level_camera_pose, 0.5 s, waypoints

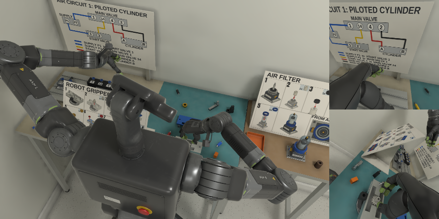R 113 1058 694, -4 100 5, -90 -5 43, 21, tips 15 29 124, 23 65 125, 6 65 125, -9 40 66, -21 39 59. L -211 888 996, 57 81 13, 22 0 -98, 96, tips 15 12 123, 21 -106 124, 4 -106 125, -13 -107 122, -28 -104 102. Base. Camera 1159, 0 77 64, 100 0 0
R528764423496600505410495543021t500500500i500500500m500500500r500500500l500500500 L447722499557581513522500402096t500500500i500500500m500500500r500500500l500500500 B500500500

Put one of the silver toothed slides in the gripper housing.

R528762423496600505410495543021i500501501l501500500
